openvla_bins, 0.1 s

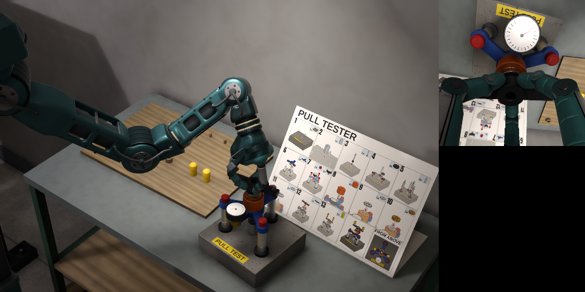R 79 94 1593, 3 78 62, -49 -53 69, 26, tips 0 -18 151, 14 8 151, -25 15 152. Base. Camera 1271, -1 -79 -61

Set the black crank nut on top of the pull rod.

128 128 128 128 128 128 23 128 124 129 133 130 130 122 131 130 128 128 128
